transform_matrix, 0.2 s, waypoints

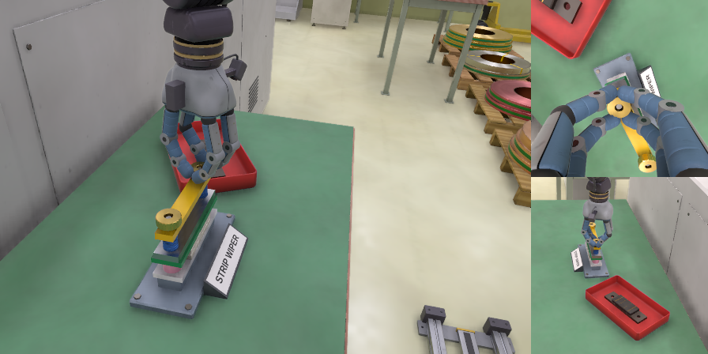R 744 -296 122, 1 0 -100, -93 38 -1, 0, tips 19 -9 145, 18 5 144, -18 10 145, -18 -7 144. Base. Camera 578 185 433, 12 -83 -54, -98 -19 6
matrix: -0.377 -0.926 0.010 0.744 -0.926 0.377 0.002 -0.296 -0.006 -0.008 -1.000 0.122; gripper: 0.000; thumb: 0.019 -0.009 0.145; index: 0.018 0.005 0.144; middle: -0.018 0.010 0.145; ring: -0.018 -0.007 0.144
base: 0.000 0.000 0.000

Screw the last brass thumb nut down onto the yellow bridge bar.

matrix: -0.403 -0.915 0.010 0.745 -0.915 0.404 0.002 -0.296 -0.006 -0.009 -1.000 0.124; gripper: 0.036; thumb: 0.018 -0.026 0.147; index: 0.018 0.028 0.147; middle: -0.018 0.027 0.146; ring: -0.018 -0.028 0.147
